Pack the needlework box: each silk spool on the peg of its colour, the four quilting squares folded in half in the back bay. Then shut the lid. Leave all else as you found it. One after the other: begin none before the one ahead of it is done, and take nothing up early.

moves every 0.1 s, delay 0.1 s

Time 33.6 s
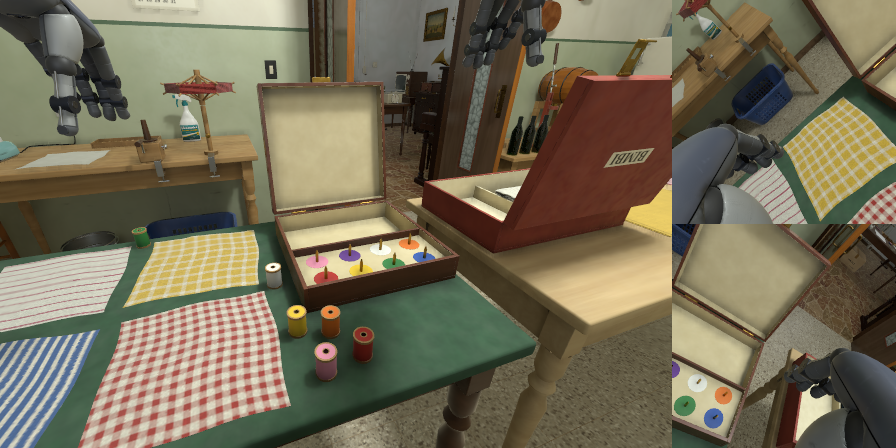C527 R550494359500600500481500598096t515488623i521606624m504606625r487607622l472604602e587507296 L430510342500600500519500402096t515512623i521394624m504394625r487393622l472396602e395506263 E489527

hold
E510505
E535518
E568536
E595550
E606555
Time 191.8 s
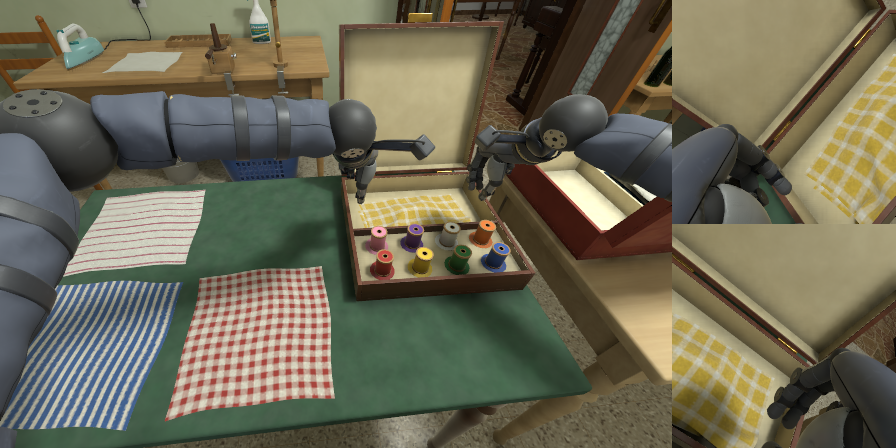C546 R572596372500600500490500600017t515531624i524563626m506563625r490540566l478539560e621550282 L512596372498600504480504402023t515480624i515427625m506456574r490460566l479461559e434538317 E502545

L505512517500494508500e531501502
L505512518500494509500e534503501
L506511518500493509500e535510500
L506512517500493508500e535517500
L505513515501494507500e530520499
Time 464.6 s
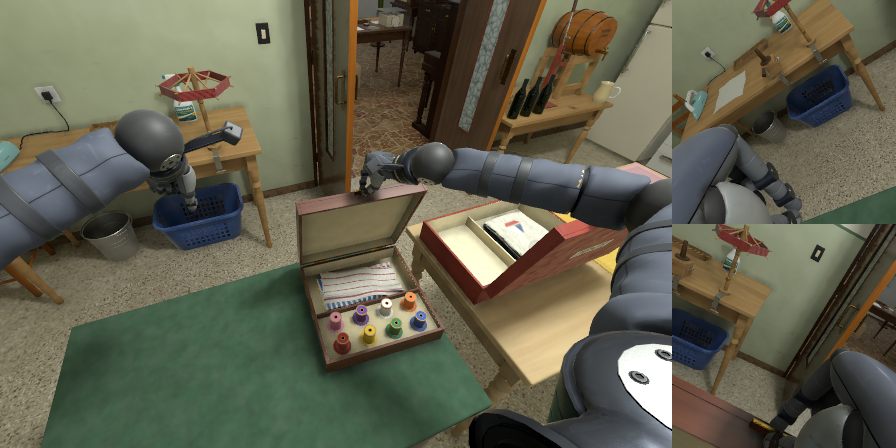C544 R516608396468592521473470591000t515538625i516553625m507545563r490543556l478542550e604560318 L430590363496600507551509414000t514461624i519451625m506456568r490459561l479460555e397554273 E472543

R506506485503499506500 Li500498500
R505507485503499505500 Li500498500
R505507485503499505500 Li500498500
R505507487503499504500 Li500498500
R504506489502498504500 Li500498500
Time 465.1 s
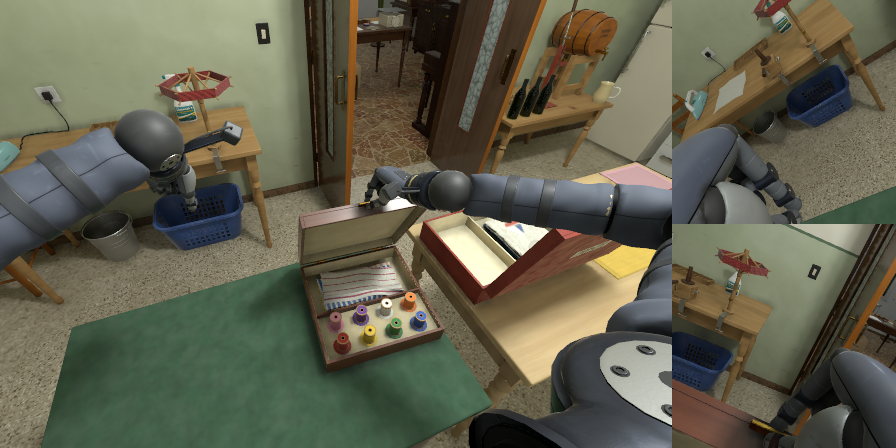C544 R519611388459588525474462589000t516538625i516553625m507545563r490543556l478542550e610559311 L430590363496600507551509414000t514461624i519451625m506456568r490459561l479460555e397554273 E472543

R503505491502498504500 Li500498500
R501505492e504507492 Li500498500
R499504494501499502500e504514492 Li500498500
R500504495e503517492 Li500498500
R501503495501499501500e504514491 Li500498500
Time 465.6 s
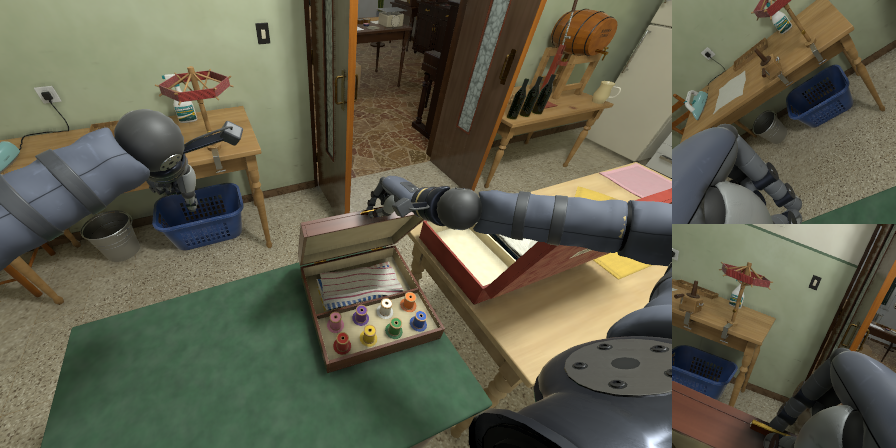C544 R519613384454585527474459587000t515538625i516552625m507545563r490543556l478542550e612563306 L430590363495600507551509414000t514461624i519451625m506456568r490459561l479460555e397554273 E472543

R500503496501499502500e502515492 Li500498500
R499503496e503513492 Li500498500
R501503495501500502500e503515490 Li500498500
R502505492502499503500e504523484 Li500498500
R504508488503499504500e505529477 Li500498500
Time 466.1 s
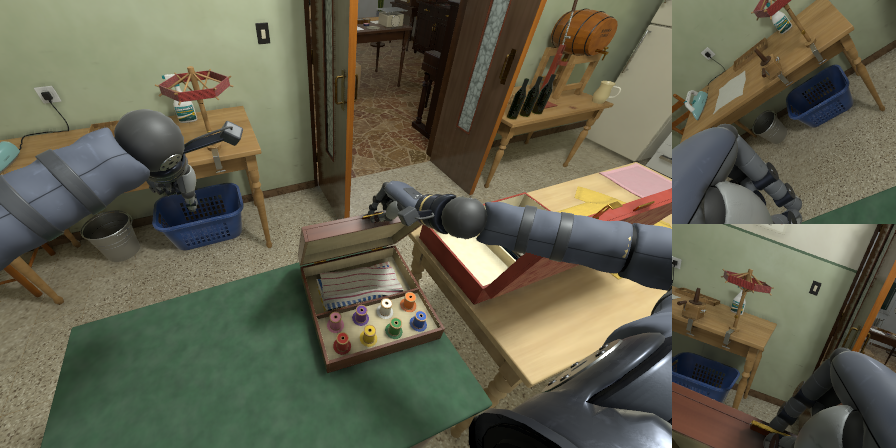C544 R520615381451582528474455586000t515538625i516552625m507545563r490543556l478542550e614572300 L430590363496600507551509414000t514461624i519451625m506456568r490459561l479460555e397554273 E472543

R505510485503499504500e504531473 Li500498500
R505510485503498505500e503530472 Li500498500
R505510486503498505500e501527473 Li500498500
R504511487503498504500e500524474 Li500498500
R504511487503498504500t502510497i501493498e499521475 Li500498500
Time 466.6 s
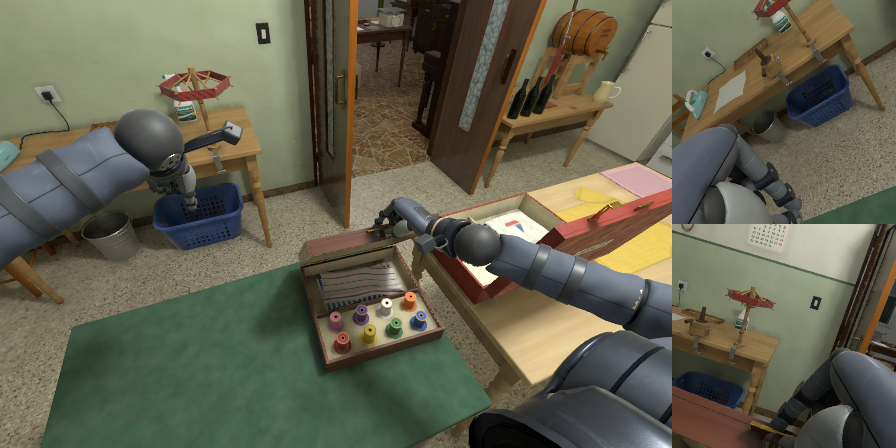C544 R523619373443576531475448582000t515538625i517552625m507545563r490543556l478542550e616586286 L430590363496600507551509414000t514461624i519451625m506456568r490459561l479460555e397554273 E472543

R505511487503498504500e498519476 Li500498500
R504511487504498504500 Li500498500
R504511488504498504500
R504512488503498504500
R504512488504498504500
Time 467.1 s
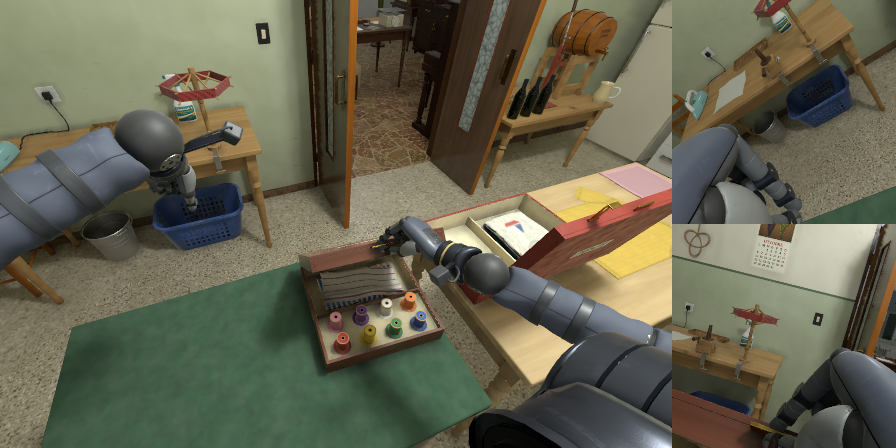C544 R525625366437569534477441577000t516538625i516552626m507545563r490543556l478542550e615595274 L430590363496600507551509414000t514461624i519451625m506456568r490459561l479460555e397554273 E472543

R504513488504498504500
R504513489503498504500e499504488 Li500497500
R504513489503498504500e501500492 Li500497500
R503513490504498504500 Li500498500
R503513490504498503500 Li500498500
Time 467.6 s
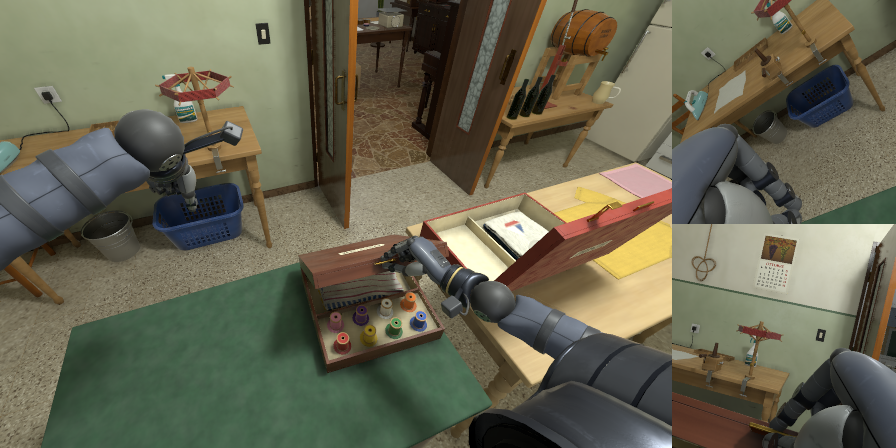C544 R527631360430562537479434572000t516538625i516552626m507545563r490543556l478542550e614597267 L430590363496600507551509414000t514461624i519450625m506456568r490459561l479460555e397554273 E472543

R503514490503498503500e501498498 Li500498500
R503514490503498503500e501498500 Li500498500
R503514491503498502500e501499500 Li500498500
R502514492503499502500e501499502 Li500498500
R502513493503499502500e500500502 Li500498500
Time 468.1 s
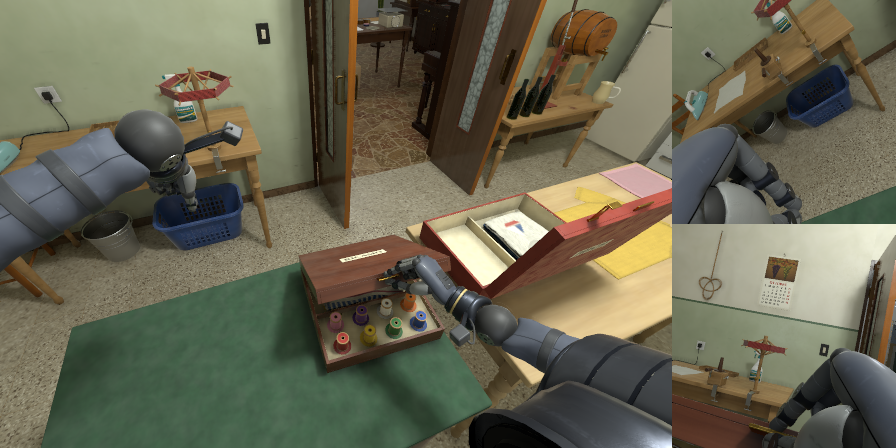C543 R529638354426556539480428567000t516537625i517552626m507545563r490543556l478542550e615597266 L430590363496600507551509414000t514461624i519450625m506456568r490459561l479460555e397554273 E472543

R502510495502499501500 Li500498500
R501507498501499501500 Li500498500
Li500498500
R499501501 Li500498500
Li500498500
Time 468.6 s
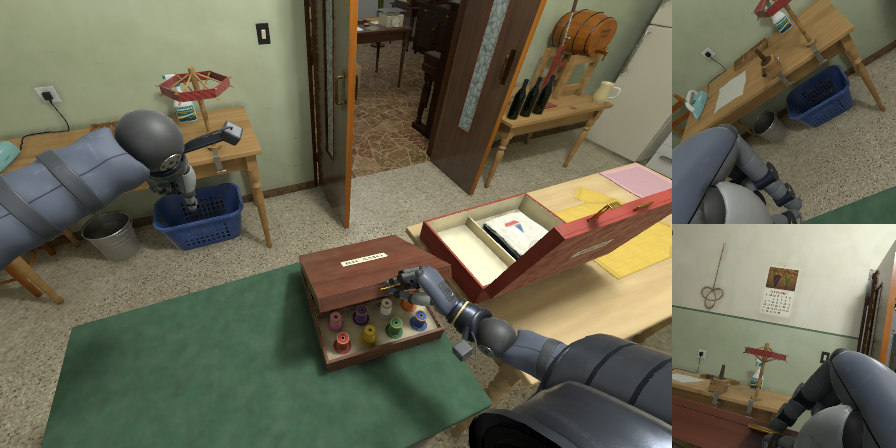C543 R530641352425553539481426564000t516537625i517552625m507545563r490543556l478542550e614597265 L430590363495600507551509414000t514461624i519450625m506456568r490459561l479460555e397554273 E472543

Li500498500
Rt501509497i501495498 Li500498500
R500502501t500503499i500498499 Li500498500
R500503500500500500500t500499500i500501500 Li500498500
R500505499501499501500t500498500i500502500 Li500498500
R501507497502499501500t500498500i499504501 Li500498500
R501509496502499501500t500497500i499506501 Li500498500
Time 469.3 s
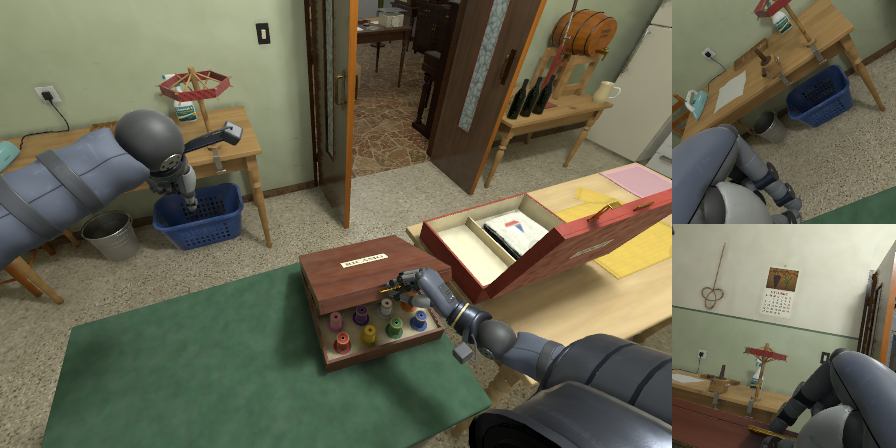C543 R530643351424552539481425563000t516534625i517551625m507545563r490543556l478542550e614598265 L430590363496600507551509414000t514461624i519450625m506456568r490459561l479460555e397554273 E472543

R501510495502499502500t500497499i499511501m500501503r500500503l500499501 Li500498500
R501511495503499502500i498513501m500500505r500498506l501498505 Li500498500
R501512495503499501500t500500499i498513501m500497506r500499504l500498504 Li500498500
R501512495502499501500t499503499i499502500m500498506r500498505l501499505e497504503 Li500498500
R501513493502499501500i500498500m500501504r500499504l500499504e498502506 Li500498500
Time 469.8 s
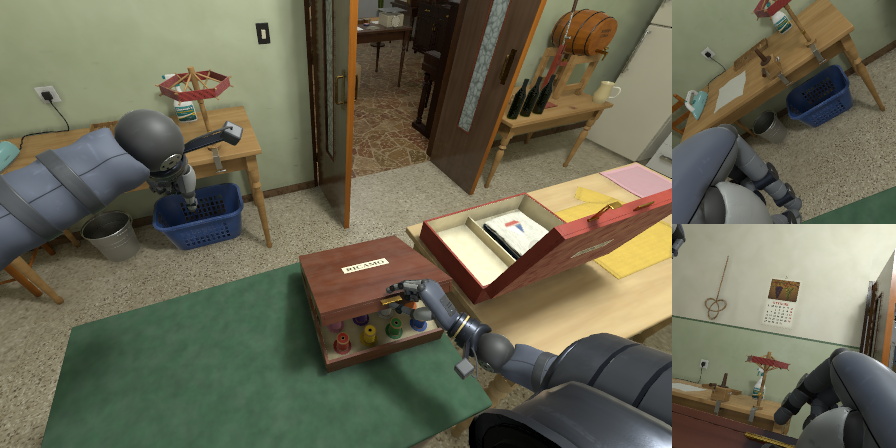C544 R531649348422548541482421559010t516529625i515564625m507543569r490542561l478540555e612601265 L430590363496600507551509414000t514461624i519450625m506456568r490459561l479460555e397554273 E472543

R502513494503499501500t499504499m500501503r500498503l501500504e496505504 Li500498500
R502514494503500501500i500498500r500500502l500500502e494508501 Li500498500
R502515494503500501500t500504500m499500502r500500502e493509499 Li500498500
R502515494503500501500t500504500l500500501 Li500498500
R501515494502499501500m500500501e493507503 Li500498500
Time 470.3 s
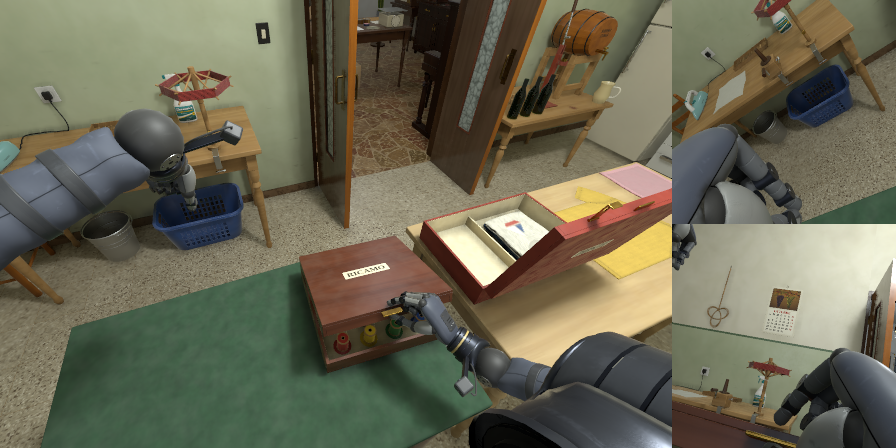C544 R532656344421544543483418555007t515531625i515561626m506544573r490540566l478539559e609605265 L430590363496600507551509414000t514461624i519450625m506456568r490459561l479460555e397554273 E472543

R501514495502499501500t500504499e495505508 Li500498500
R502514496502500501500e494506506 Li500498500
R501514496502500501500t501503499 Li500498500
R501513496502500501500 Li500498500
R501512496502500501500 Li500498500
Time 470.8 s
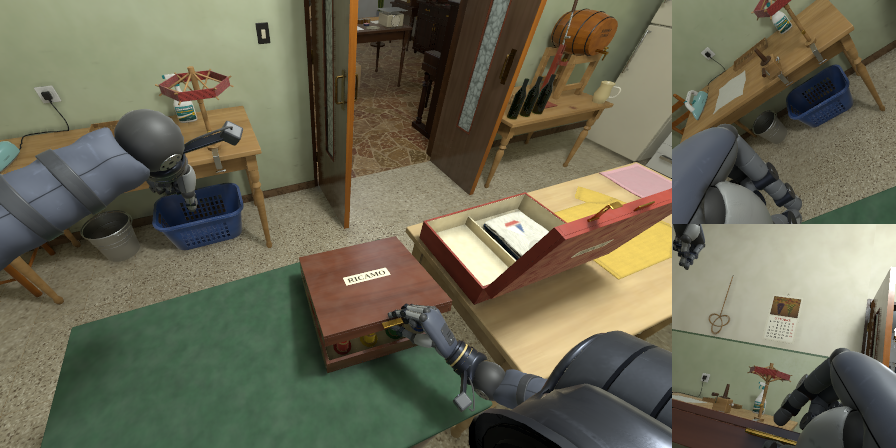C544 R533664342420541544485415551005t515533624i515561626m506544574r490540566l478539560e605609267 L430590363495600507551509414000t514461624i519450625m506456568r490459561l479460555e397554273 E472543

R501512497502500500500 Li500498500
R501511497e494505505 Li500498500
R500510497501500500500e495504507 Li500498500
R500509498e494505506 Li500498500
R500509498501500500500t501502499e494506504 Li500498500
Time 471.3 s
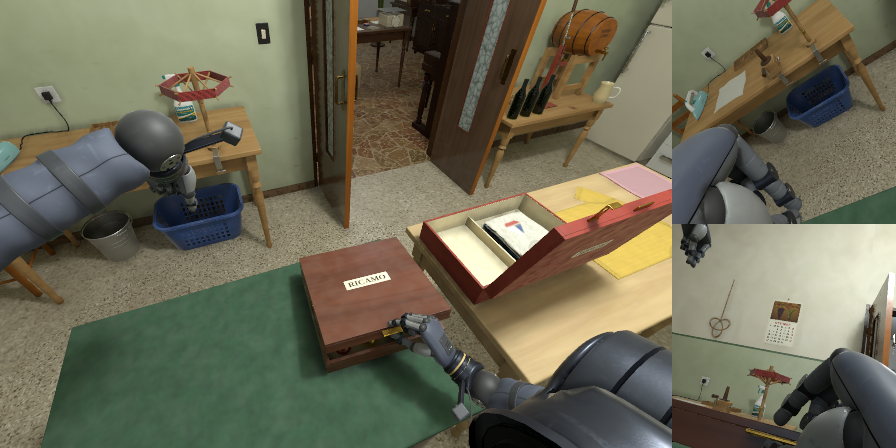C544 R533671340420539545486414549005t515533624i515561626m506544574r490540566l478539560e601613269 L430590363495600507551509414000t514461624i519450625m506456568r490459561l479460555e397554273 E472543

R500508498 Li500498500
R500508498501500501500 Li500498500
R500507498 Li500498500
R500507499501500500500t501502500e496502507 Li500498500
R501506499e497501508 Li500498500
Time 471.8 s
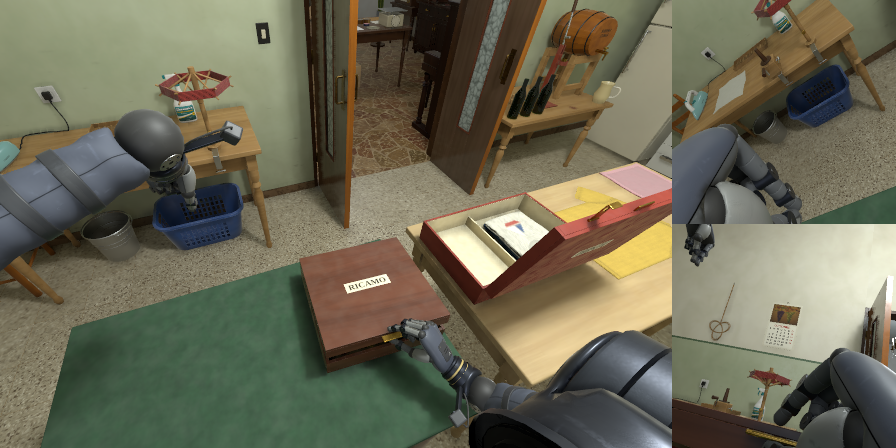C544 R533675339419537546487413547006t515532624i515561626m506544574r490540566l478539560e598615271 L430590363496600507551509414000t514461624i519450625m506456568r490459561l479460555e397554273 E472543

R501505499 Li500498500
R500506499501500500500 Li500499500
R500505499
R500505499
R500505499 Li500498500
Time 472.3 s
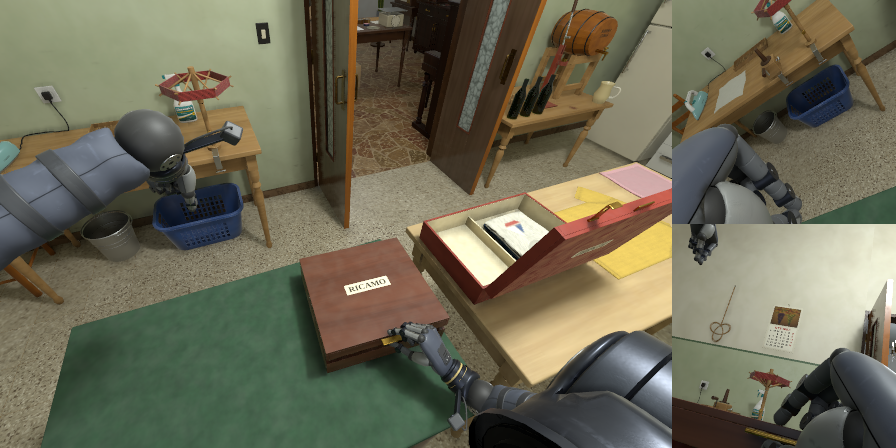C544 R534678339419537546486412546005t515533624i515561626m506544574r490540566l478539560e595617273 L430590363496600507551509414000t514461624i519451625m506456568r490459561l479460555e397554273 E472543

R500505500 Li500498500
R500505500t500501500 Li500498500
R500506500500500500500t499499500i500498499 Li500498500
R500506500e495502507 Li500498500
R500506500500500500500i501496499e496501508 Li500498500
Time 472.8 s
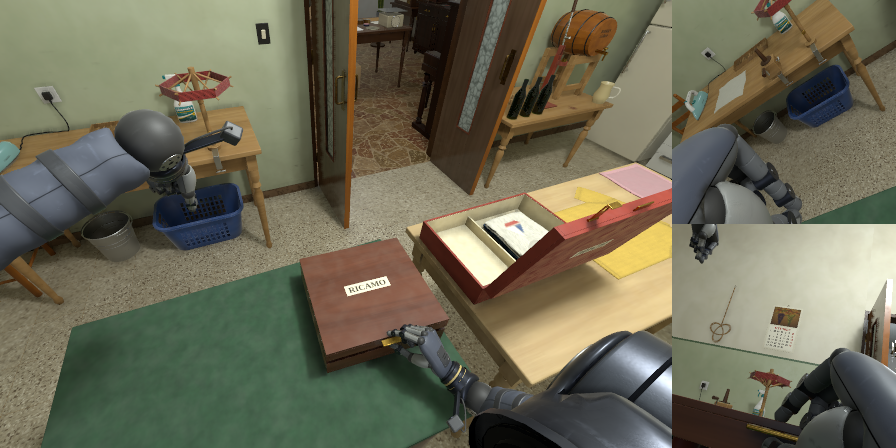C543 R534680339419536547487412545006t515533624i515564626m506544574r490540566l478539560e592619274 L430590363496600507551509414000t514461624i519451625m506456568r490459561l479460555e397554273 E472543

R500506501i501494499 Li500498500
R500505500500500499500i501493499 Li500498500
Ri500491498 Li500498500
R499504501i500490498 Li500498500
Ri501489497 Li500498500
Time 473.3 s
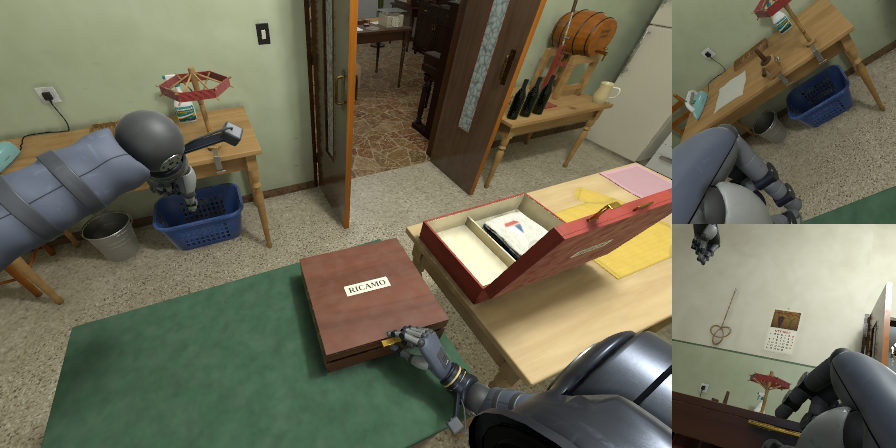C543 R534681339419535547487411544007t515533624i515565626m506544574r490540566l478539560e592619276 L430590363496600507551509414000t514461624i519451625m506456568r490459561l479460555e397554273 E472543

Ri501488497 Li500498500
R500504501i501488497 Li500498500
R500505501498500499500i501487497 Li500498500
R500505501497500499500i502487497 Li500498500
R500506501496500498500i502486497 Li500498500
R500507500495500498500 Li500498500
R500508500495500498500i502485496 Li500498500
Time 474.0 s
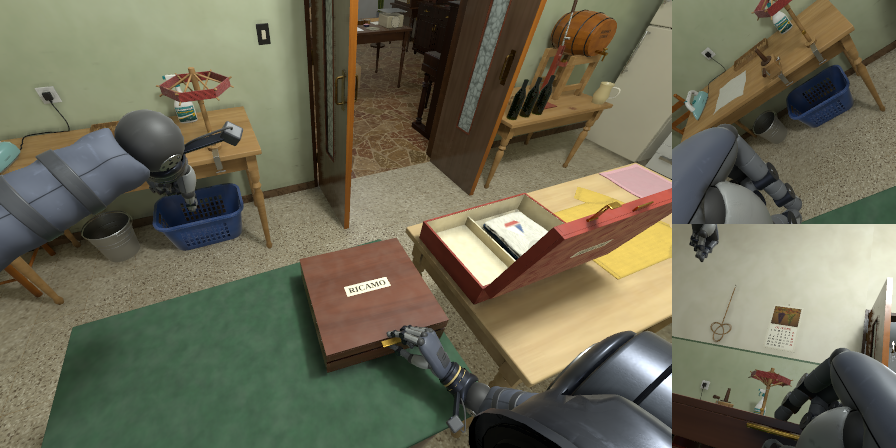C543 R534681339419537546487413547006t515533624i515563626m506544574r490540566l478539560e593618276 L430590363496600507551509414000t514461624i519451625m506456568r490459561l479460555e397554274 E472543

R500508501495500497500 Li500498500
R500507500496500497500i502486496 Li500498500
R500506500496500498500 Li500498500
Ri501487496 Li500498500
Li500498500
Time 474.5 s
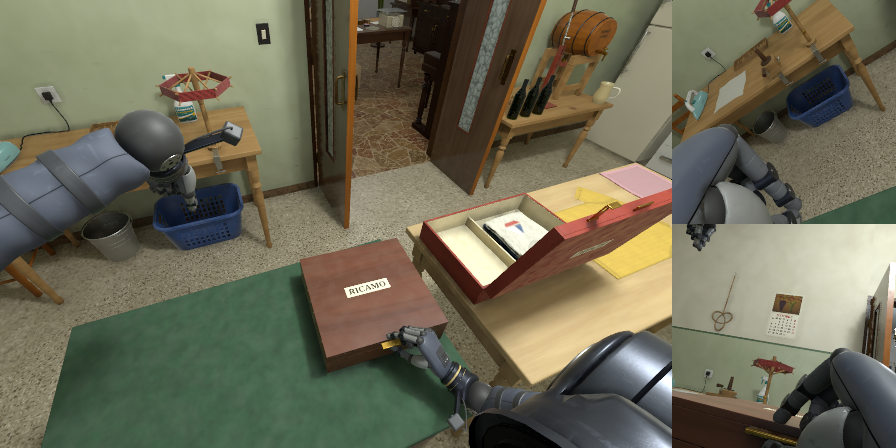C543 R534682339420540544485415551005t514532624i515561626m506544574r490540566l478539560e594617276 L430590363496600507551509414000t514461624i519451625m506456568r490459561l479460555e397554273 E472543

Li500498500
Rt501501500 Li500498500
Rt501497500i501491496 Li500498500
R500504500t501487500i500501497 Li500498500
R500503499t500486500i500505497 Li500498500
R501501499t500491500i500506498 Li500498500
R501498500i500506500 Li500498500
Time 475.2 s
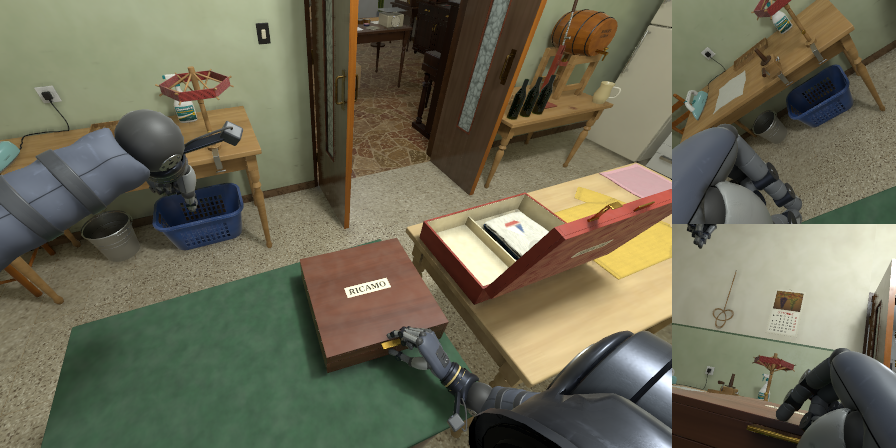C544 R534683338420542543484416552021t515520624i516566623m507544574r490540566l478539560e595617275 L430590363496600507551509414000t514461624i519451625m506456568r490459561l479460555e397554273 E472543

R501497499i500507501 Li500498500
R501498497i500506502 Li500498500
R501499496 Li500498500
R502499495 Li500498500
R505499492 Li500498500
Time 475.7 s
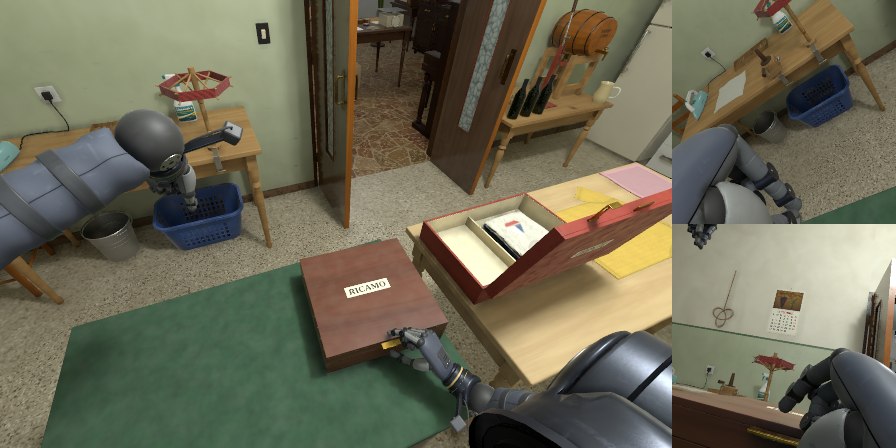C544 R534682337420542543484416552025t515519624i516574625m506544574r490540566l478539560e596616274 L430590363496600507551509414000t514461624i519451625m506456568r490459561l479460555e397554273 E472543

R507499490 Li500498500
R507499488 Li500498500
R508498486499500500500 Li500498500
R508497487498500499500 Li500498500
R508497489497500499500
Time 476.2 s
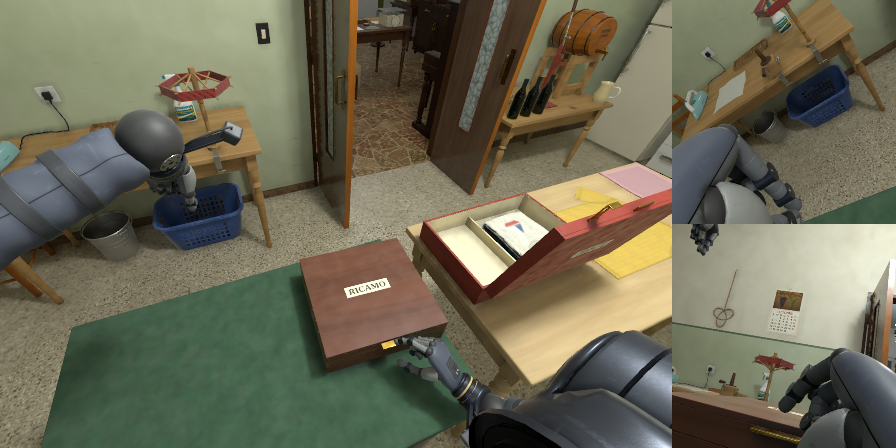C544 R538681331420543542484417554025t515519624i516574625m506544574r490540566l478539560e601613270 L430590363496600507551509414000t514461624i519451625m506456568r490459561l479460555e397554273 E472543

R505498493
hold
hold
Li500497500
Rt500496500i500504500 Lt500497499i500497500
Rt500488500i500513500 L501500499t500509502i500487503m500500501r500500501l500501501
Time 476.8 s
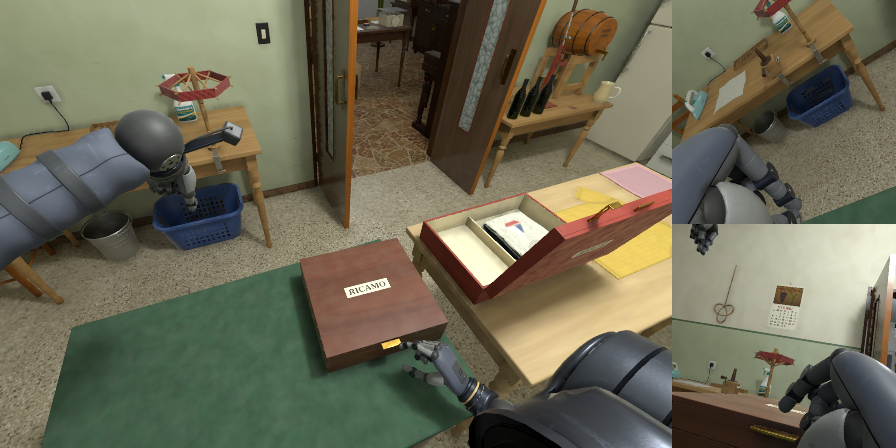C544 R540681329421544542484418555026t515518624i516575625m506544574r490540566l478539560e602611270 L430590363496600507551509414000t514461623i519450625m506456568r490459561l479460555e397554273 E472543

R501498499t500480500i500520500 L501501497t500533503i498461503m500500504r500501503l500500502
R502495499t500478500i500523500 L502501495t501547500i498447499m500500506r500502504l500500503
R503493498499500499500t500482499i500516500 L502502493t501542496i498459496l500500502
R503492498t500489498i500510498 L504502492i499476494r500500502
R503491498499501500500 L504502491t500509497l500501501
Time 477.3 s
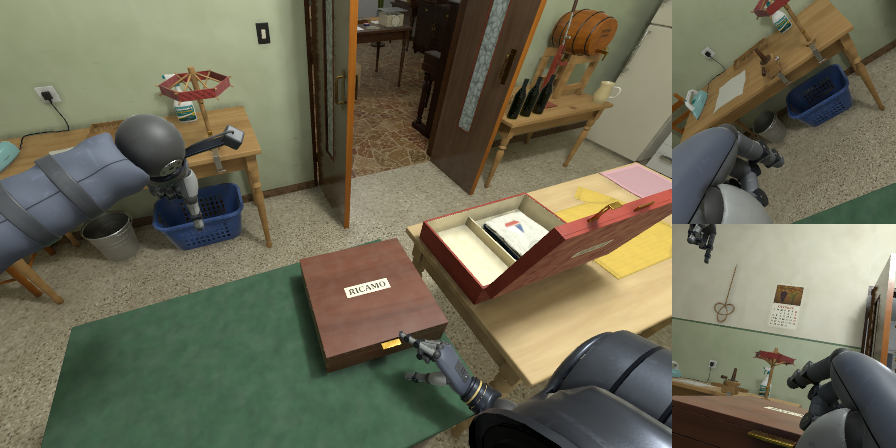C544 R541678328421545541483419556068t515490624i515603625m506544574r490540566l478539560e605608269 L431591360495600507551509414070t514512623i517397625m506456574r491460565l478460558e396555272 E472543

R503491498499501500500i500503499 L504502491i499496498
R503491497 L504503491
R503491498499500499500 L504503491t500499500l501500501
R503491498 L504503492t501499501
R503491498499500500500 L504502492i500497499
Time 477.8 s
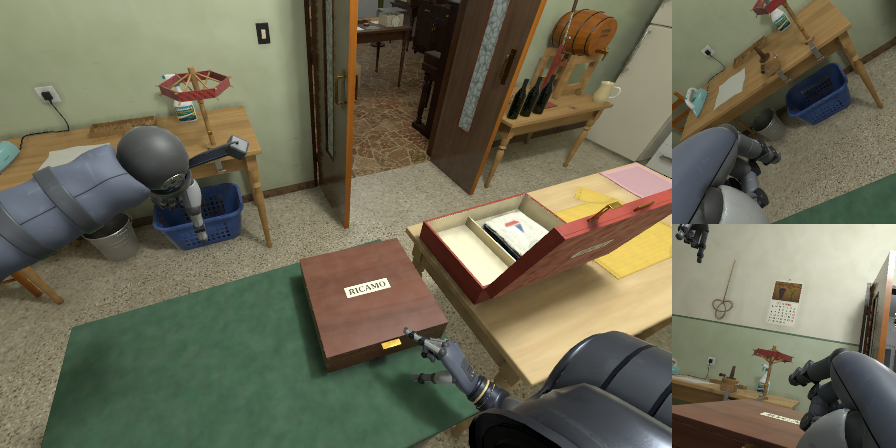C544 R543673327422547541483420557072t515488623i515606624m506544574r490540566l478539560e610603269 L433592356495600507551509414071t514513622i516397625m506456574r491460566l479461560e394556271 E472543

R504491498 L504502491
R503491498499500499500 L504503491
R503491497499500499500 L504503491t500499500i499498499
R503491498499501500500 L503502491
R503491498499501500500 L503502491
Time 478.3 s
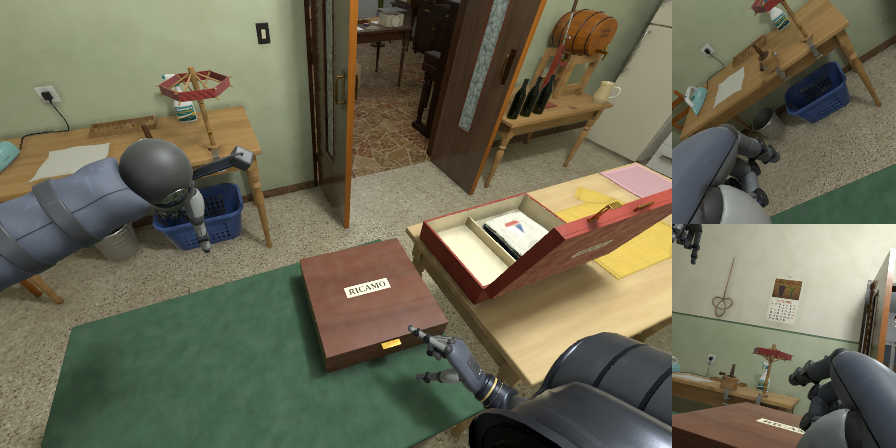C544 R544668326422548541482421559072t515488623i515606624m506544574r490540566l478539560e614597269 L435593351495600507551509414070t515512623i515397624m506456574r491460566l479461560e392557269 E472543

R503491497499500499500 L504502491
R503491498499500499500 L505503491i500497499
R504492498499500500500 L505503492e499498499
R504491498499500500500 L504503492
R504491498 L503502491
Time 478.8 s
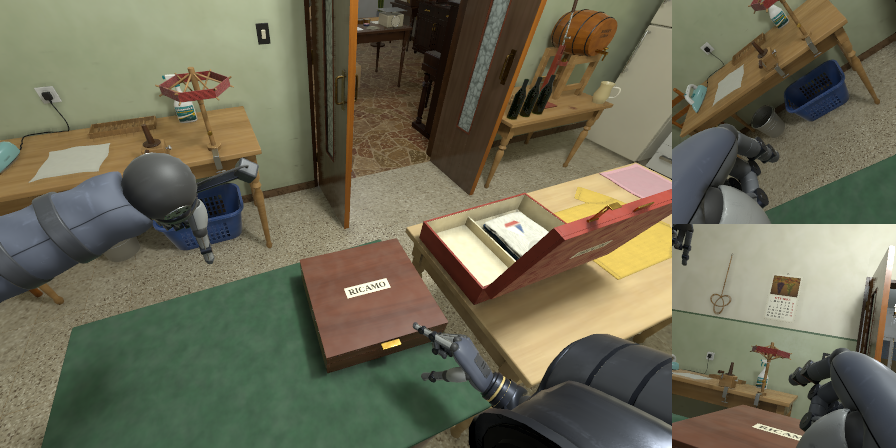C544 R546664325423550540482423561072t515488623i515606624m506544574r490540566l478539560e617592269 L438596346495600508551509414071t515512623i515395624m506456574r491460566l479461560e391558268 E472543

R503491498499501499500 L503503491
R503491497 L504502491
R503491497499500500500 L504502491
R503491498499500500500 L504502491
R503491498499500500500 L504502492
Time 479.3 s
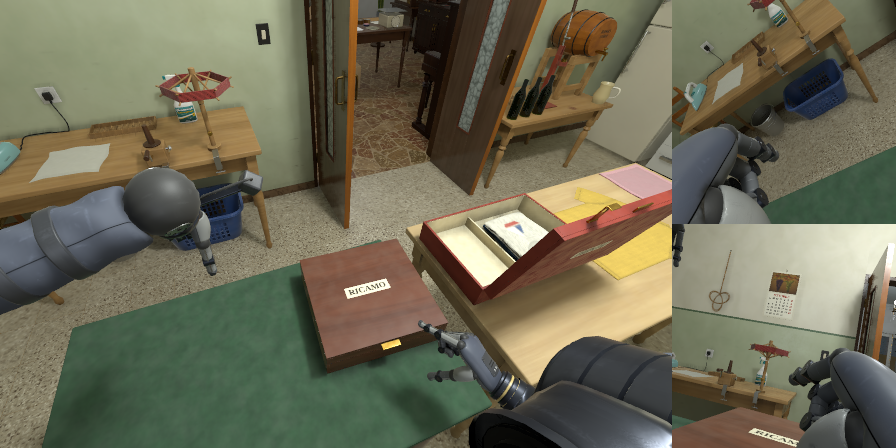C544 R548660323424552539481424563072t515488623i515606624m506544574r490540566l478539560e620586270 L440597341495600507551509414072t515512623i515394624m506456574r491460566l479461560e390559267 E472543

R503491498499500500500 L504503492
R503493498499500499500 L503503493
R502494499499500499500 L503502494
R501496499 L502501496
hold
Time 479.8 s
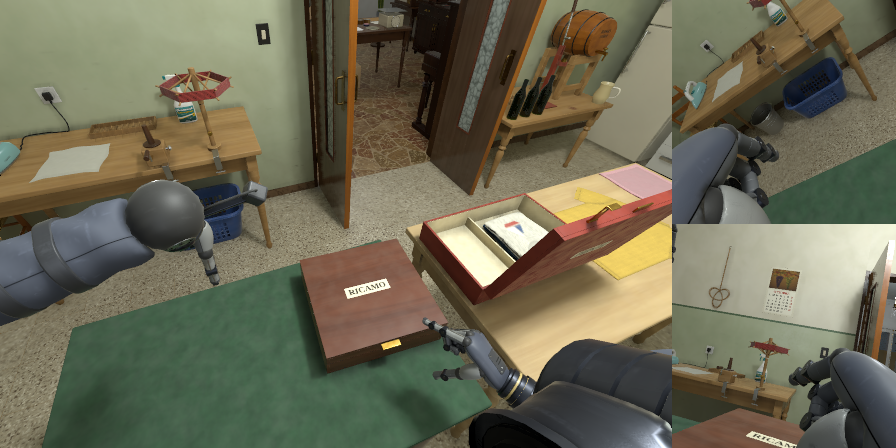C544 R550656323424553538480426564072t515488623i515606624m506544574r490540566l478539560e622581272 L442598338495600507551509414072t515512623i515394624m506456574r491460566l479461560e390560267 E472543

hold
hold
hold
hold
hold
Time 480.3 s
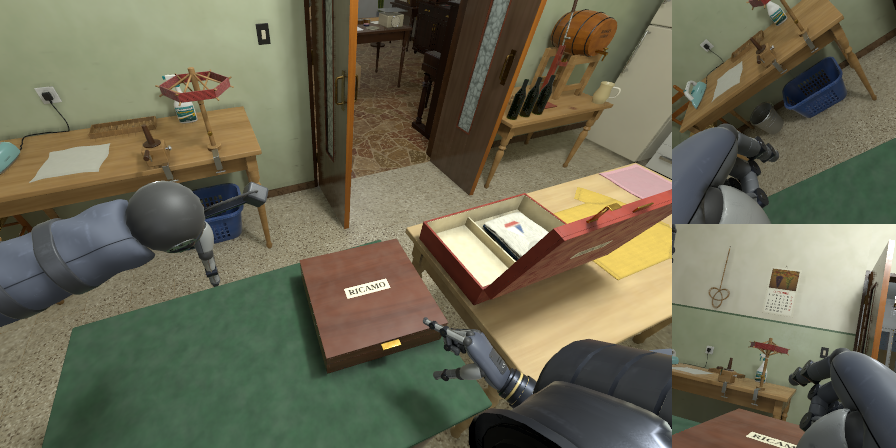C544 R550656323424553538481426564072t515488623i515606624m506544574r490540566l478539560e622581272 L442598338495600507551509414072t515512623i515394624m506456574r491460566l479461560e390560267 E472543

hold
hold
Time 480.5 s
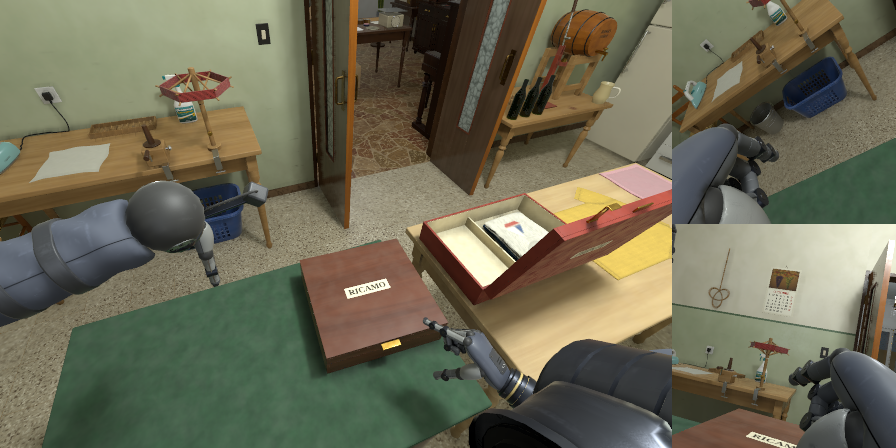C544 R550656323424553538481426564072t515488623i515606624m506544574r490540566l478539560e622581272 L442598338496600507551509414072t515512623i515394624m506456574r491460566l479461560e390560267 E472543

hold
hold
hold
hold
hold
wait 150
done
